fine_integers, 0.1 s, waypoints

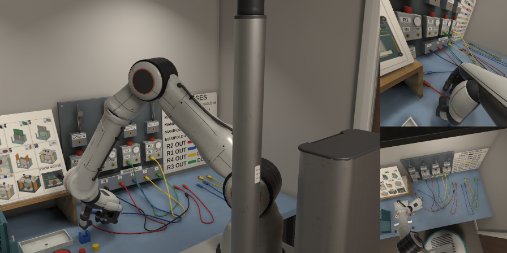R 678 136 17, 36 11 -93, 27 -96 -1, 6, tips 24 47 155, 25 87 157, 9 62 105, -14 57 94, -30 56 85. Base. Camera -507 652 689, 75 -61 -25, -63 -77 -1
67786,13553,1679,-29921,-4151,-5876,637,2430,4670,15458,2491,8698,15689,911,6175,10515,-1416,5707,9396,-3012,5568,8502,0,0,0

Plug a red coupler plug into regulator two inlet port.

68112,12697,-408,-29919,-4146,-5871,727,2446,4629,15505,2465,8642,15660,888,6233,10508,-1427,5705,9331,-2970,5573,8501,-6,58,0
